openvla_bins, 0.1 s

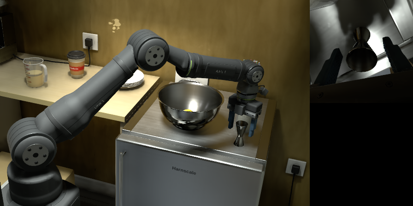R 312 94 1473, -4 89 45, 77 32 -55, 73. Camera 1652, 4 -89 -45

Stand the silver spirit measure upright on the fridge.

128 125 127 128 128 128 168
